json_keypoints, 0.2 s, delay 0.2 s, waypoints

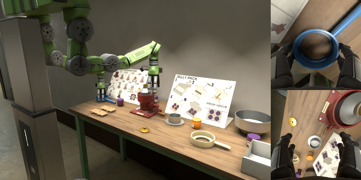R 508 -332 1006, 0 0 -100, 90 43 0, 126, tips 18 -74 147, 18 74 147, -18 74 147, -18 -73 147. L 578 286 807, 0 0 -100, -75 -66 0, 120, tips 19 68 147, 18 -68 147, -18 -69 147, -18 68 147. Base. Camera -489 -1032 1344, 73 63 -27, 65 -76 -3
{"right": {"points": [507.3, -332.1, 1126.1, 441.6, -363.7, 1006.0, 573.5, -301.0, 1006.1], "thumb": [18.2, -74.1, 146.8], "index": [18.4, 74.4, 146.6], "middle": [-18.4, 74.1, 146.9], "ring": [-18.4, -73.4, 147.0]}, "left": {"points": [578.2, 286.0, 927.0, 525.5, 239.6, 807.1, 630.5, 332.3, 806.9], "thumb": [18.8, 68.1, 146.9], "index": [18.4, -68.1, 146.8], "middle": [-18.4, -68.7, 146.9], "ring": [-18.4, 68.4, 147.0]}, "base": [0.0, 0.0, 0.000]}

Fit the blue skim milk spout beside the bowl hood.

{"right": {"points": [507.0, -332.0, 1125.9, 441.3, -362.8, 1005.7, 573.3, -301.5, 1006.0], "thumb": [18.0, -74.5, 146.7], "index": [18.4, 73.9, 146.7], "middle": [-18.4, 74.0, 146.9], "ring": [-18.4, -73.8, 147.0]}, "left": {"points": [578.3, 286.1, 927.0, 534.2, 247.0, 807.1, 621.8, 325.0, 806.9], "thumb": [18.8, 61.7, 147.0], "index": [18.4, -60.3, 146.5], "middle": [-18.4, -57.8, 147.1], "ring": [-18.4, 60.3, 146.5]}, "base": [0.1, -0.6, 0.000]}
